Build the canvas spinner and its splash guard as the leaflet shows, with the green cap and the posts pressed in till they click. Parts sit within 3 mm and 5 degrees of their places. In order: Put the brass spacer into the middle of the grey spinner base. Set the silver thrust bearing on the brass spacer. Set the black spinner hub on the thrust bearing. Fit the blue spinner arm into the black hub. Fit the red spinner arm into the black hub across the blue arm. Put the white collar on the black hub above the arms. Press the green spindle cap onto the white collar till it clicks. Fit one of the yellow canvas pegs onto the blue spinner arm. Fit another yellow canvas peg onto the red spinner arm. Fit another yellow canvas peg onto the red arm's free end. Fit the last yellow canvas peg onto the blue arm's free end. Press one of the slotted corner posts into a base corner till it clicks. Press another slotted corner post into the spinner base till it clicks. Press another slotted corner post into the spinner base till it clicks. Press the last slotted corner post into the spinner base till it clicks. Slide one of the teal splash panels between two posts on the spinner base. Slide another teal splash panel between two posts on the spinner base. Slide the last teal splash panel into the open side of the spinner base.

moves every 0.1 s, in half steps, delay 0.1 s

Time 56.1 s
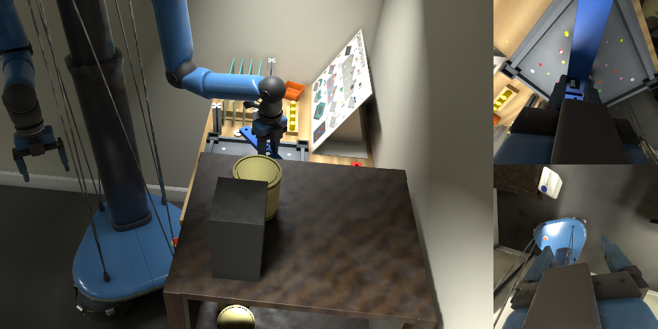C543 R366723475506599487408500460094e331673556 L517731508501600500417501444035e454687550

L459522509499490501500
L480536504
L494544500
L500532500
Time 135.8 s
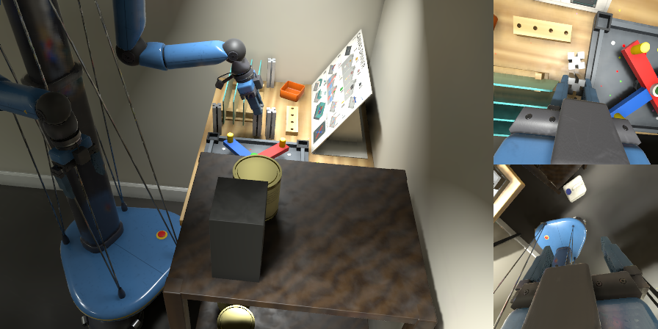C543 R398716459512599492444500417094e325666508 L515730562537593495485500401029e414680571

L500416451
L497428435
L496442420
L495454410498500501500
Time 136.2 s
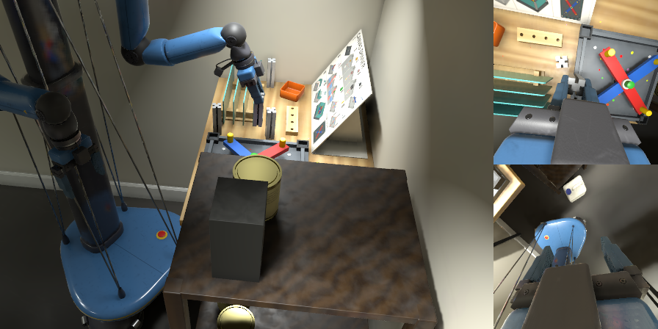C543 R397716459512599492444500417094e324666508 L515712552537593495485501401029e418681572

L498464405
L500472403
L506480403500498500500
L514484401
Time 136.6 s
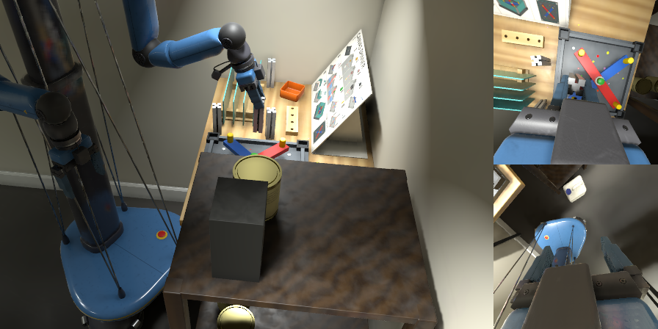C543 R398716459512599492444500417094e324666508 L514704532537593495485500401029e428681569

L522490403
L531494405
L540496409
L548498413
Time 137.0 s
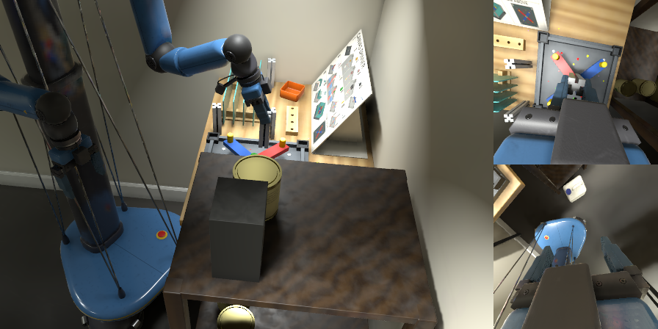C543 R398716459512599492444500417094e324666508 L519701510537593496486501401029e440679559

L553504416
L556508419498498501500
L558512421
L558520421
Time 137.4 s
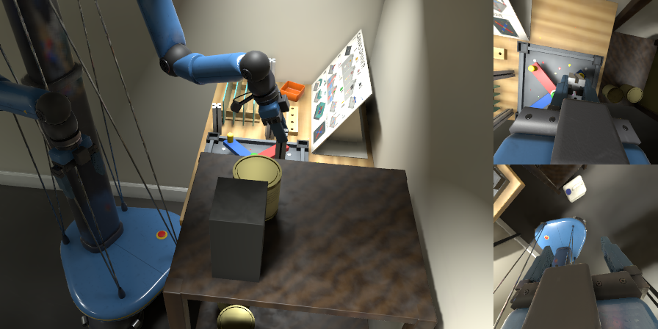C543 R398716459512599492444500417094e324666508 L530702491537593496487501401029e453673545

L552532422
L545544428
L532558440499500498500
L521568453
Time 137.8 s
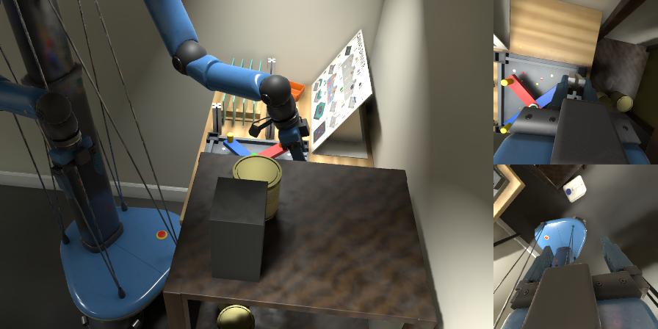C543 R398716459512599492444500417094e324666508 L541710473537593496488501401029e464664532

L509566473
L504554491
L500532500
hold
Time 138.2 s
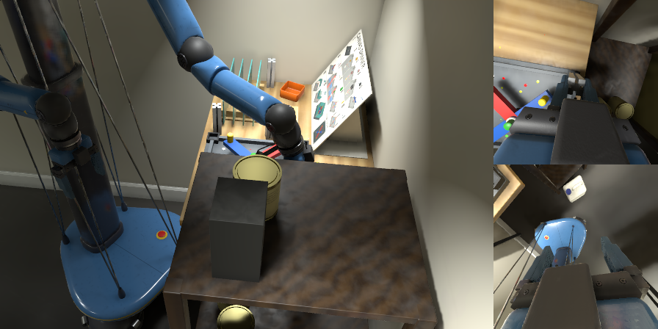C543 R398716459512599492444500417094e324666508 L544723466537593496488501401029e468658526

hold
hold
hold
L501504502
